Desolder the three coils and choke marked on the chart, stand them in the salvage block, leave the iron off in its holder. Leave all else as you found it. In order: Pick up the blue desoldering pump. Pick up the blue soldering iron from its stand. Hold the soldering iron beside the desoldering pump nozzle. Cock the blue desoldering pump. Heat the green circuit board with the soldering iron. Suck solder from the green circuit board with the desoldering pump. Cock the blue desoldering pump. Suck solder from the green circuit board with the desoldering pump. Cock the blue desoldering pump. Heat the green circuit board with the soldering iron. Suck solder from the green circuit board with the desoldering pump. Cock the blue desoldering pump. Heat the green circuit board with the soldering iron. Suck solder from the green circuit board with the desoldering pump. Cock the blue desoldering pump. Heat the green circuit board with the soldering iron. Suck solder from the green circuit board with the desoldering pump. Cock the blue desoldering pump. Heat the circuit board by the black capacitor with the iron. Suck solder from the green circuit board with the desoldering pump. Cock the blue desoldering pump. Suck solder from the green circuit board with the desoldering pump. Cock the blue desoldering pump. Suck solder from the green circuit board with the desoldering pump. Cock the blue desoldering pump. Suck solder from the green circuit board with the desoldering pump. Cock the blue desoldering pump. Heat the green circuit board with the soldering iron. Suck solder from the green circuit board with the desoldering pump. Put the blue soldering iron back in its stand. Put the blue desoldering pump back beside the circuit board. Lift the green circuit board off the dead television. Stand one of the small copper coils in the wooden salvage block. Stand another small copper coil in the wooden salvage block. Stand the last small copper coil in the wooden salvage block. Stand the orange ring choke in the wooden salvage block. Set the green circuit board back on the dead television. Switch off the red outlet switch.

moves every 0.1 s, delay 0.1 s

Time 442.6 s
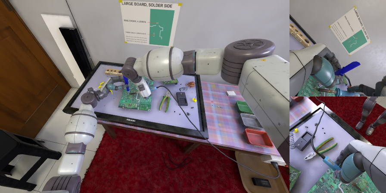C552 R504649384520573565526560425012t520542652i529575654m507575654e577556329 L465643390600503509509500400023t521464653i530418654m506423654e416649245 E500552

hold
hold
R499500501 L500497500
R497499501 L499495500
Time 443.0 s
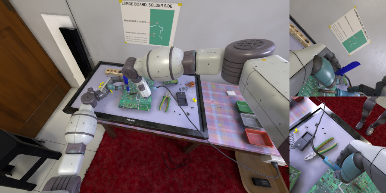C552 R504649384520573565526560425012t520542652i529575654m507575654e577556329 L464643389600503509509499400023t521464653i530418654m506423655e416649245 E500552

R494499501 L499495500
R493500501 L499498500
R495502501
R498503500
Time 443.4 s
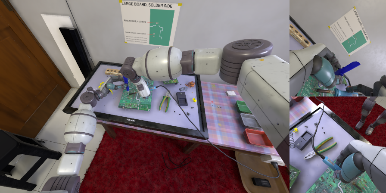C552 R502649384520573565526560424012t520542652i529575654m507575654e575557330 L464641390600503509509499400023t521464653i530418654m506423654e416648245 E500552

hold
R500501499
hold
hold
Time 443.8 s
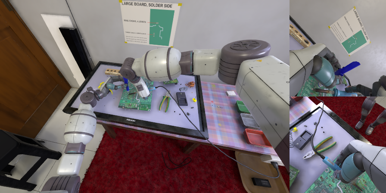C552 R502649384520573565526560425012t520542652i529575654m507575654e575557329 L464641390600503509509499400023t521464653i530418654m506423654e416648245 E500552

hold
hold
hold
hold
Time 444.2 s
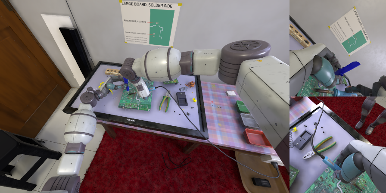C552 R502649384520573565526560425012t520542652i529575654m507575654e575557329 L464641390600503509509499400023t521464653i530418654m506423654e416648245 E500552

hold
hold
hold
hold
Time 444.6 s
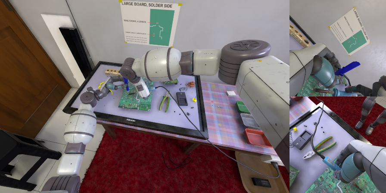C552 R502649384520573565526560425012t520542652i529575654m507575654e575557329 L464641390600503509509499400023t521464653i530418654m506423654e416648245 E500552

hold
hold
hold
Rt501529489m500492497
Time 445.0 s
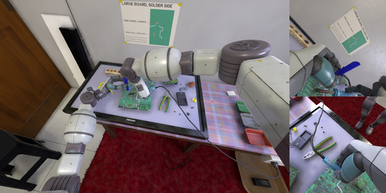C552 R502649384520573565526560425012t520542652i529575654m507575654e575557329 L464641389600503509509499400023t521464653i530418654m506423654e416648245 E500552

hold
hold
hold
hold
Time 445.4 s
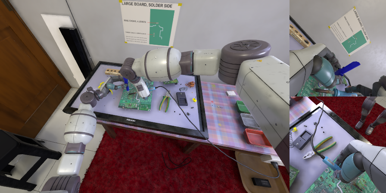C552 R502649384520573565526560425012t520542653i529575654m506575654e575557329 L464641390600503509509499400023t521464653i530418654m506423654e416648245 E500552

hold
hold
hold
hold
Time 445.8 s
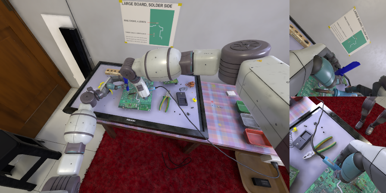C552 R502649384520573565526560425012t520542653i529575654m506575654e575557329 L464641390600503509509499400023t521464653i530418654m506423654e416648245 E500552

hold
hold
hold
hold
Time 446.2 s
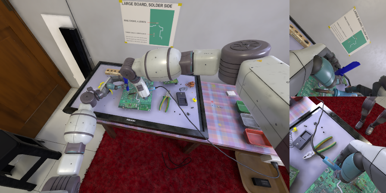C552 R502649384520573565526560425012t520542653i529575654m506575654e575557329 L464641390600503509509499400023t521464653i530418654m506423654e416648245 E500552

hold
hold
R500500499
hold
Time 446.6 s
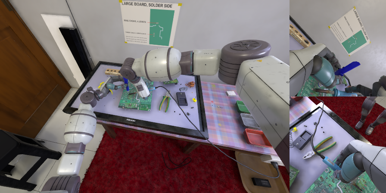C552 R502649384520573565526560425012t520542653i529575654m506575654e575557329 L464641390600503509509499400023t521464653i530418654m506423654e416648245 E500552

hold
hold
hold
hold
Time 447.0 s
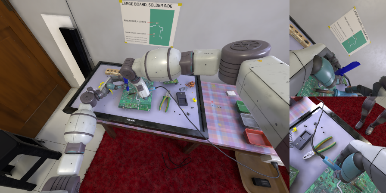C552 R502649384520573565526560425012t520542653i529575654m506575654e575557329 L464641390600503509509499400023t521464653i530418654m506423654e416648245 E500552

hold
hold
hold
Lt502497500
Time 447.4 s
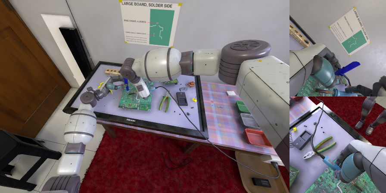C552 R502649384520573565526560425012t520542653i529575654m506575654e575557329 L464641390600503509509499400023t521464653i530418654m506423654e416648245 E500552

hold
hold
R500497500
R500496501
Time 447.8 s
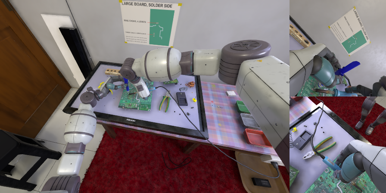C552 R502649384520573565526560425012t520542653i529575654m506575654e575557329 L464641390600503509509499400023t522464654i530418654m506423654e416648245 E500552

R502496504
R504499507
R504502506
R502504502
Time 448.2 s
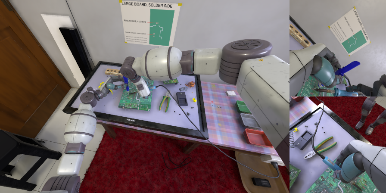C552 R503648386520573565526560424012t520542653i529575654m506575655e575557329 L464641390600503509509499400023t522464654i530418654m506423654e416648245 E500552

R500504499
Lt500497499
hold
R499500499
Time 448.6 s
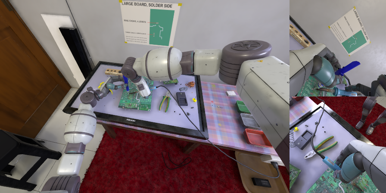C552 R503650386520573565526560425012t520542653i529575654m506575654e575557329 L464641390600503509509499400023t522464653i530418654m506423654e416648245 E500552

hold
hold
hold
hold
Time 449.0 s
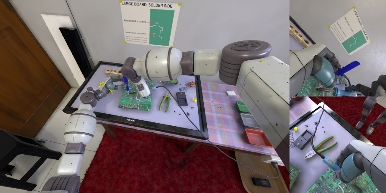C552 R503650385520573565526560425012t520542653i529575654m506575654e575557329 L464641390600503509509499400023t522464653i530418654m506423654e416648245 E500552

hold
hold
hold
hold
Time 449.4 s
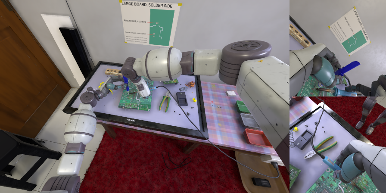C552 R503650385520573565526560425012t520542653i529575654m506575654e575557329 L464641390600503509509499400023t522464653i530418654m506423654e416648245 E500552

hold
hold
hold
hold
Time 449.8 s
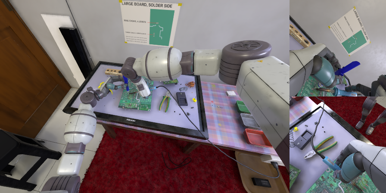C552 R503650385520573565526560425012t520542653i529575654m506575654e575557329 L464641390600503509509499400023t522464653i530418654m506423654e416648245 E500552

hold
hold
hold
hold
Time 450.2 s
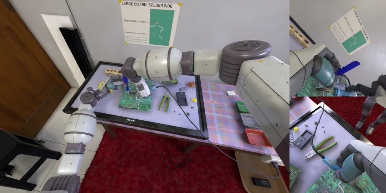C552 R503650385520573565526560425012t520542653i529575654m506575654e575557329 L464641390600503509509499400023t522464653i530418654m506423654e416648245 E500552

hold
hold
hold
hold
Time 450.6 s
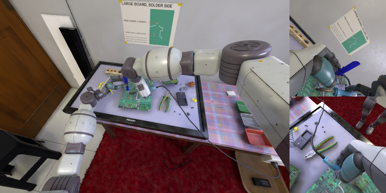C552 R503650385520573565526560425012t520542653i529575654m506575654e575557329 L464641390600503509509499400023t522464653i530418654m506423654e416648245 E500552

hold
hold
hold
hold
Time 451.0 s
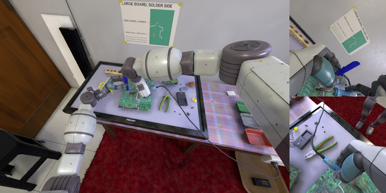C552 R503650385520573565526560425012t520542653i529575654m506575654e575557329 L464641390600503509509499400023t522464653i530418654m506423654e416648245 E500552

hold
hold
Rt502529489i500479492m500493498 Lt499497500
hold
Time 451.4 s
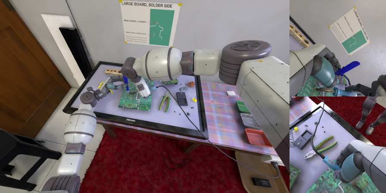C552 R503650385520573565526560425012t520542653i529575654m506575654e575557329 L464641390600503509509499400023t521464653i530418654m506423654e416648245 E500552

hold
hold
hold
hold
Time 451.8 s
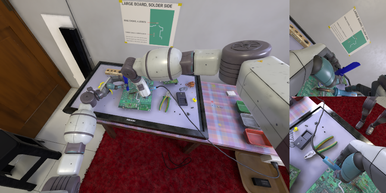C552 R503650385520573565526560425012t520542653i529575654m506575655e575557329 L464641390600503509509499400023t520464654i530418654m506423655e416648245 E500552

hold
hold
hold
hold
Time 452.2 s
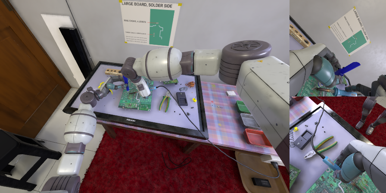C552 R503650385520573565526560425012t520542653i529575654m506575655e575557329 L464641390600503509509499400023t520464654i530418654m506423655e416648245 E500552

hold
hold
hold
Lt501497499
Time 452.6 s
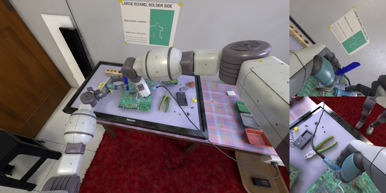C552 R503650385520573565526560425012t520542653i529575654m506575655e575557329 L464641390600503509509499400023t520464654i530418654m506423655e416648245 E500552

hold
hold
hold
hold
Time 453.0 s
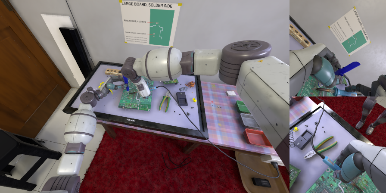C552 R503650385520573565526560425012t520542653i529575654m506575655e575557329 L464641390600503509509499400023t521464653i530418654m506423655e416648245 E500552

hold
hold
hold
hold
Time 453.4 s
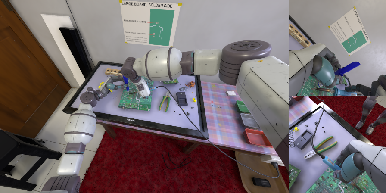C552 R503650385520573565526560425012t520542653i529575654m506575655e575557329 L464641390600503509509499400023t521464653i530418654m506423655e416648245 E500552

hold
hold
hold
hold
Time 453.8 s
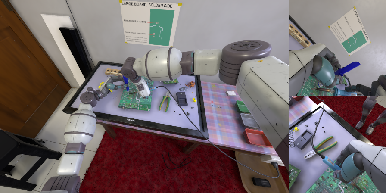C552 R503650385520573565526560425012t520542653i529575654m506575655e575557329 L464641390600503509509499400023t521464653i530418654m506423655e416648245 E500552

hold
hold
R505499500 L499503499
R508497500e505494500 L497505499
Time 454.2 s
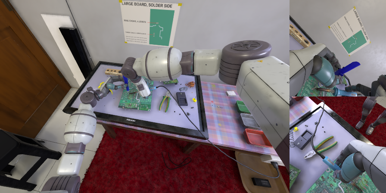C552 R503650385520573565526560425012t520542653i529575654m506575655e576557329 L464641389600503509509499400023t521464653i530418654m506423655e416648245 E500552

R507497500
R503498500
hold
hold
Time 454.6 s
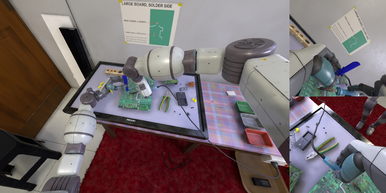C552 R505649385520573565526560425012t520542653i529575654m506575655e577556329 L463643389600503509509499400023t521464653i530418654m506423655e416648245 E500552

L500500500
Lt502493498i500504499m500502499
L499500501t502488497i500507498m500504499
L499500502t502485496i500510498m501505499
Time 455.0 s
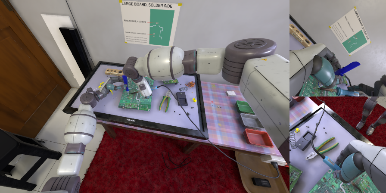C552 R505649385520573565526560425012t520542653i529575654m506575655e577556329 L463643389600503509509499400022t521463653i530419654m505423654e416648245 E500552

Lm501505498
Lm500506498
hold
Lt501486496m500506498
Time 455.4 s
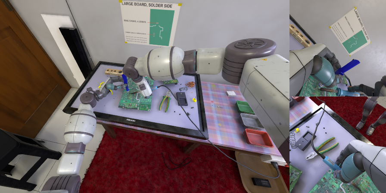C552 R505649385520573565526560425012t520542653i529575654m506575655e577556329 L463643390600503509509499400019t522461653i530421654m506423655e416648245 E500552

L500499500
R504495499 L500493500
R507491498 L500486500
R510487497 L500481499
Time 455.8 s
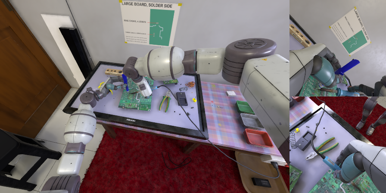C552 R506648385520573565526560425012t520542653i529575654m506575655e579555329 L463641390600503509509499400019t522461653i530420654m506423655e415648245 E500552

R509488497 L501482499
R506491498 L500489500
hold
hold
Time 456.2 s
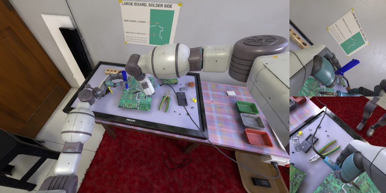C552 R509644384520573565526560425012t520542653i529575654m506575655e582553329 L463635390600503509509499400019t522461653i530420654m506423655e413648246 E500552

L500500500
hold
hold
hold
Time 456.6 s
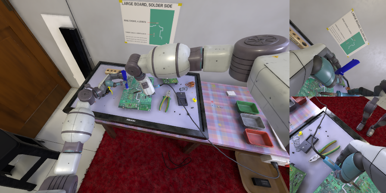C552 R509644384520573565526560424012t520542653i529575654m506575655e582553328 L463635390600503509509499400019t522461653i530420654m506423655e413648246 E500552

Rt501529488m500492496 Lt500487496
hold
hold
hold
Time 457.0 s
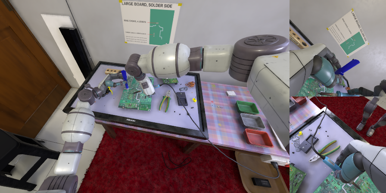C552 R509644384520573565526560424012t519542653i529575654m505576655e582553328 L463635390600503509509499400019t522461653i530420654m506423655e413648246 E500552

R514488490 L493495490498500500500
R527478478 L486492479496501500500
R527480464501501502500e540486488 L486492470492501500500
R515492454501503503500t503528489m501490497e531495489 L493497468488501500500
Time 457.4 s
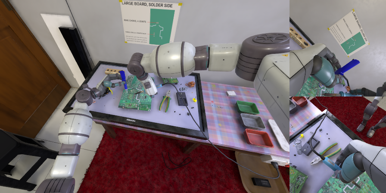C552 R516639378520573565526561425012t518543652i529575654m505576655e593549325 L460633384600503509509496400019t522461653i530420654m506423655e407647239 E500552

R505502448500503504500e524503490 L497502468484501500500
R500507445499503504500e519507491 L498504468483502499500
R499509443499503504500 L499504467482502499500
R499509443500503504500 L499504466482502499500
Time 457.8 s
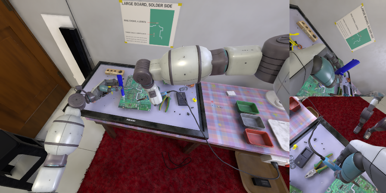C552 R518639360518573566520562425012t518543652i529575654m506576656e600550322 L458634373600505507508477403019t522461653i530420654m506423655e399646230 E500552

R499509442500503505500 L499504467483502500500
R499509443500503505500t505528489m500490496 L499504467483502500500
R499509443500503504500e509513493 L499504467482503500500
R499509443500503504500e506513494 L499504467482503499500
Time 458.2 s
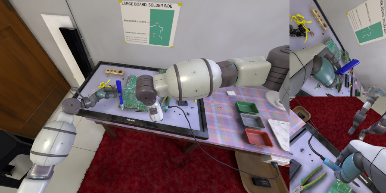C552 R517643335516574565512564424012t518543652i529575654m506576656e606557318 L458636358600505504506451413019t522461653i530420654m506423655e386641219 E500552

R498509443499503504500e505515494 L499505468483502499500
R498509444499503505500e505519493 L500506468483502500500
R498509445500503505500e502521493 L501507469483502500500t499487496m501507497
R497511446500503504500e498525494 L503510470482503500500
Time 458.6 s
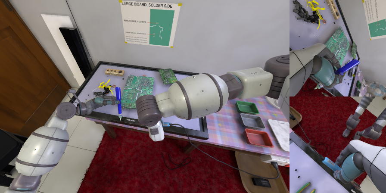C552 R516647312514575565505565424012t519542652i529575654m506576655e608564316 L458638345600505501504431427019t522461653i530420654m506423655e379636212 E500552

R491517453500503504500e490528497 L505513471482503500500
R484524460499503504500 L508518471482502500500
R476532469499502504500 L510523472482502499500
R471537475500502504500 L512526473482502499500
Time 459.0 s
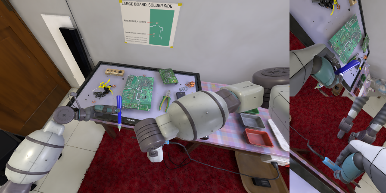C552 R512655294513575565498565424012t519542652i529575654m506576655e601577315 L460644332600504498503415447019t521461653i530421654m506423655e374633208 E500552

R469542478500502504500 L513527474483502500500
R468542479500502504500 L514528475483502500500
R468541479500502504500 L515528475482502500500
R469541480500502504500 L515529475482502500500
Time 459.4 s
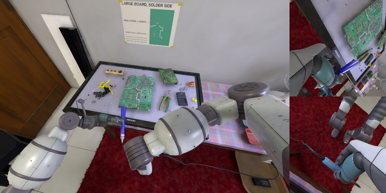C552 R499672285511576565493565425012t519542652i529575654m506576655e588593313 L466655322600502495500405469019t521461653i530421654m506423655e374633206 E500552

R474543484 L515528477485502500500
R479544489500500502500 L516527480487502500500
R485545495500500502500t506528489m500490495e485521489 L518525483491501500500
R491543500e490516491 L519523488494501500500
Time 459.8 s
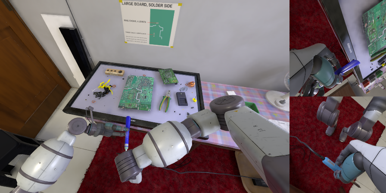C552 R489689279511576565489565425012t519542652i529575654m506576655e579605308 L472666313600500493499401489019t521461653i530421654m506423655e377635205 E500552

R496528511 L519521491
R500512519 L517520495
R500500528 L512517497500500501500
R501500528 L506516499
